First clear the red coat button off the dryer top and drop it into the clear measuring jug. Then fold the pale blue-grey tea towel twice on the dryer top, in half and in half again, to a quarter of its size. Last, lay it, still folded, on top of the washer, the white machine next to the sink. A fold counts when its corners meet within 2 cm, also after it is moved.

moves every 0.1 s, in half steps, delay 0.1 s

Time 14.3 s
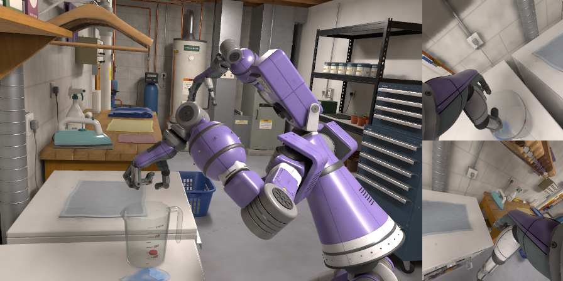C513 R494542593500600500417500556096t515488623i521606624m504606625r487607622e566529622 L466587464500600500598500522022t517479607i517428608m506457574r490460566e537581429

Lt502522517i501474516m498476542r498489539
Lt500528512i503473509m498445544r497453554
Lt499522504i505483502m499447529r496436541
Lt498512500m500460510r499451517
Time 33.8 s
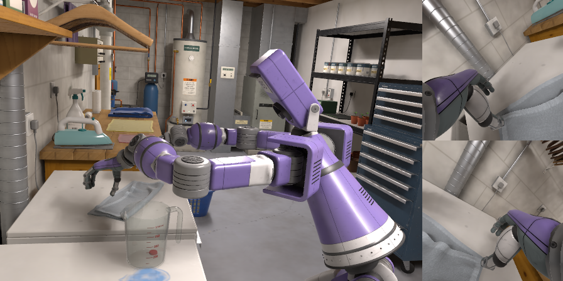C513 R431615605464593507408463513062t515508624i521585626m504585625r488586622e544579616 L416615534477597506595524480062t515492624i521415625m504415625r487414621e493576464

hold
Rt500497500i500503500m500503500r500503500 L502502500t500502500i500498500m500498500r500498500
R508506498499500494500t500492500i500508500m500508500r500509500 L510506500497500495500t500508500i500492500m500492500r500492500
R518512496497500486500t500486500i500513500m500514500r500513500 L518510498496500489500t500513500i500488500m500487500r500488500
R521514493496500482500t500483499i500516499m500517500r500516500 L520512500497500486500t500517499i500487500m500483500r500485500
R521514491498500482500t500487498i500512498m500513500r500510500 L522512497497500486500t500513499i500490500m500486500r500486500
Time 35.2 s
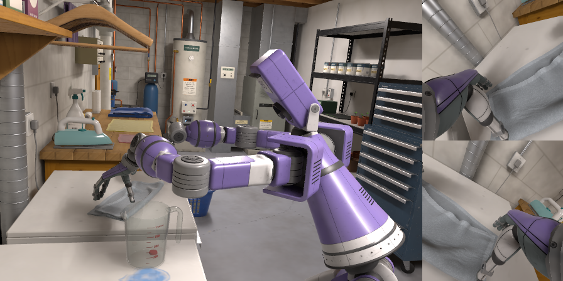C513 R442623602495600501401495514096t515488623i521606624m504606625r487607622e543578613 L428622533503600500598497479096t515512623i521394624m504394626r487393622e493576465

R514524497497500488500 L514522499498500490500
R505526497 L506526499
R502526500 L502526500
R498522502 L498522500
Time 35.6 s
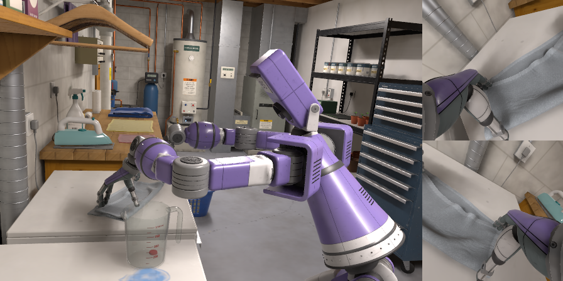C513 R446628601503600499401503514096t515488623i521606624m504606625r487607622e542579611 L432627533510599498597490479096t515512623i521394624m504394626r487393622e493577465

R497514505 L493514497
R493506508 L488506490
R492500510 L483502487
R492500512m500501500 L481502488500500498500
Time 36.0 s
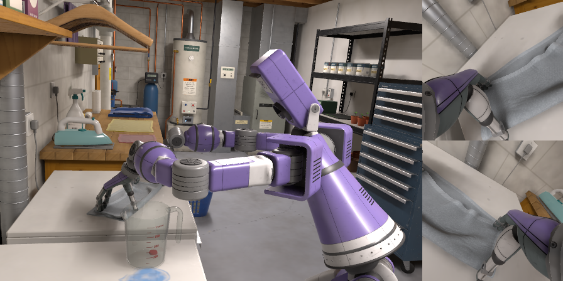C513 R445631602503600499401503514096t515488623i521606624m504606625r487607622e542581610 L431630532510600498597490479096t515512623i521394624m504394626r487393622e493578465

R490500512 L483502489
R492502510 L485502489
R495500507 L490502492i501500500m499500499
Rm499500500
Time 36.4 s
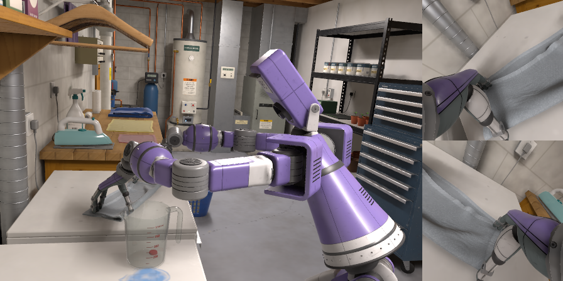C513 R443631604503600499401503514096t515488623i521606624m505607625r487607622e541580607 L427630530510599498597490479096t515512623i521394624m505394626r487393622e493578466

Lm498499499
Lm498499500
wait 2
Li500498499
hold
Lm498499501
hold
Li500496499
hold
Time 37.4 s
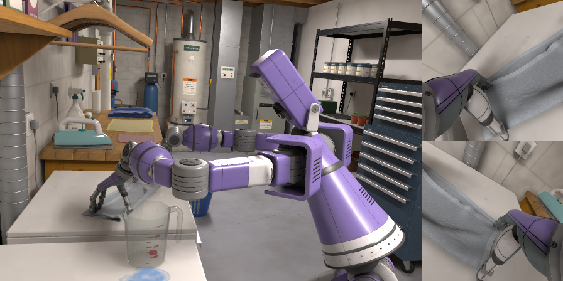C513 R443631604503600499401503514096t515488623i521606624m504607625r487607622e540580606 L427630530510599498597490479096t515512623i521396625m504394626r487393622e492578466

hold
R500504500 Li500498499m499499500
R500506500m499499501 L498504498i500499500
L495504495i500501500e500494500
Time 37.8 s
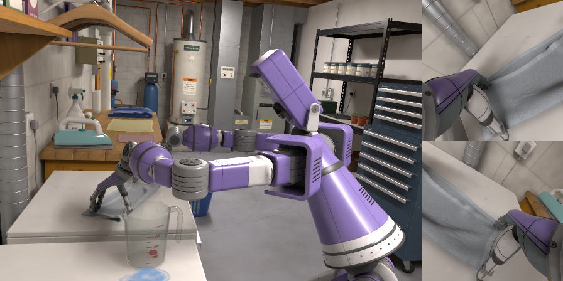C513 R443631604503600499401503514096t515488623i521606624m504607625r487607622e540580606 L427630530510599498597490479096t515512623i521393624m504393626r487393622e493578466

L492504491i500502501
L487502488
L487504486
Rm500499500 L489504488m499499499
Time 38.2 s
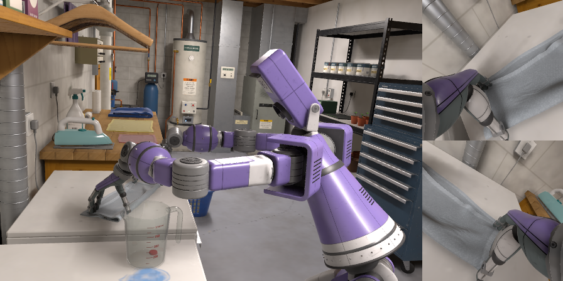C513 R443631604503600499401503514096t515488623i521606624m504606626r487607622e541581607 L425630528510599498597490479096t515513623i521394624m504393626r487393622e493577466

L490504490
L492504493
Rm499499500
hold
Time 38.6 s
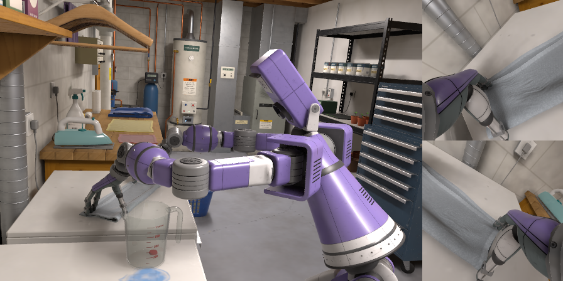C513 R443631604503600499401503514096t515488623i521606624m504606626r487607622e541581607 L423630526510599498597490479096t515513623i521394624m504394625r487393622e493577465

Ri499500500 Lm498499500
Rm499499500
hold
Ri500499500
Lm498499501
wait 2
R500492500 L500492498t500493502i500502501m499502500r500503500
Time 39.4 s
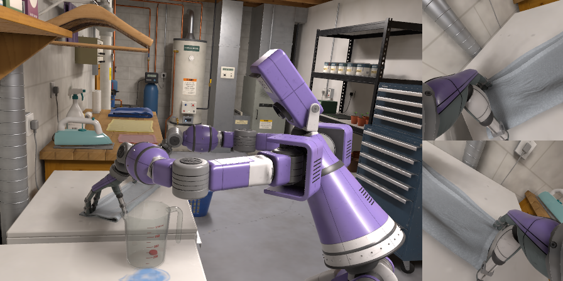C513 R443631604503600499401503514096t515488623i521606624m504606625r487607622e541581607 L423630526510599498597490479096t515512623i521394624m504394626r487393622e493577465

R500478502i500498500 L500482498500502498500t500487501i500507501m500507499r500508500
R510458508i500499501 L498482500500514500500t500484501i500511501m500512499r500512500
R526442515500498500500i500501500m500501500 L497488503502528502500t500488500i500513500m501512500r500512500
R552434534500496500500e542464597 L497494505502542502500t500489500i500511500m500513500r500512500
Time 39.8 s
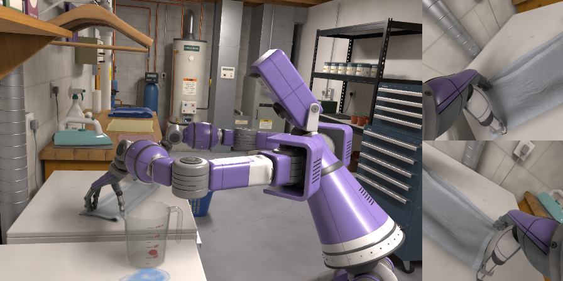C513 R444627605503600499401503514096t515488623i521605624m503606625r487607622e541578609 L423628526510599498596490475084t515501624i521402626m504401625r487400622e493577465

R576436547500494500500e566464617 L497494505502550502500t500488500i500512500m500513500r500512500
R592440558500492502500e581470620 L495494503505556503500t500488500i500512500m500512500r500512500
R597442559498490502500 L494492501505558503500t500490500i500512500m500512500r500512500
R597446561498490500500 L496496501505558503500t500497500i500505500m500505500r500505500
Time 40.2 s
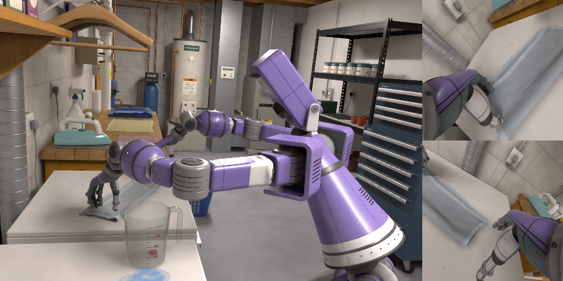C513 R458613614501600501401501510096t515488623i521603625m503607625r487607622e554571632 L422626527508600497582492443055t515487624i521417625m504417625r487416622e493577464

R590448556498490500500 L497494503505558503500t500498500i500505500m500505500r500505500e491502516
R576456547500492500500 L497496503503558503500i500502500m500501500r500503500
R554470531500494500500 L497494503503556503500t501488498i500508499m500504499
R528486516 L494498501503558503500t500500499i500501500m500500501
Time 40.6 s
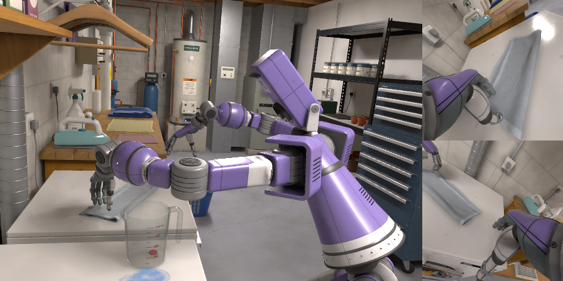C513 R477603626500600501400500504096t515488623i521603625m503607625r487607622e571568648 L421625527504600497551495414043t515482624i521425625m504424625r487423622e492578467

R508494507 L494496501503558503500t500490498i500506499m500504499
L494496501502558502500t499505501i500497500m500500501
L494496501502554502500
L497496503503544503500
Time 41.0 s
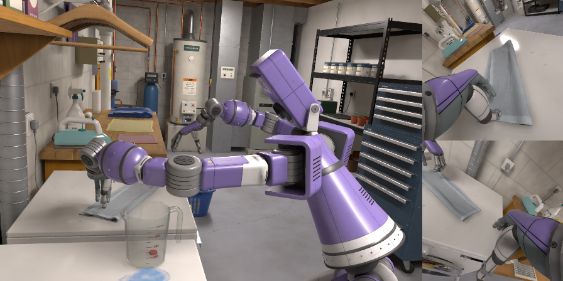C513 R480601628500600500400500502096t515488623i521603625m503607625r487607622e575567650 L420624528502600499511499401032t515475623i521429625m504426625r487425622e487579479

L498496500500532502500
L498498500500518502500
L500500500
L500500498
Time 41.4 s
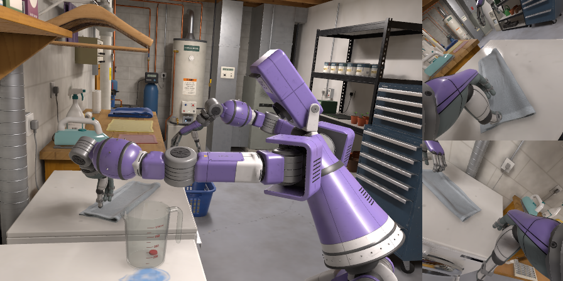C513 R480601628500600500400500502096t515488623i521603625m503607625r487607622e575567650 L420623528500600500486500401040t515481624i521426625m504425626r487425622e484578492

hold
hold
L500516500
L500532498
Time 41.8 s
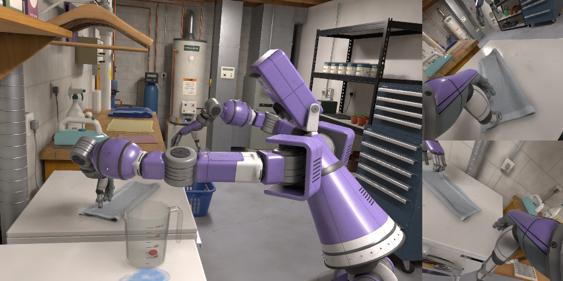C513 R480601628500600500400500502096t515488623i521603625m503607625r487607622e575567650 L420623528500600500486500401040t515481624i521426625m504425626r487425622e484578491

L500536498
L500530500
L500524500
L500520500
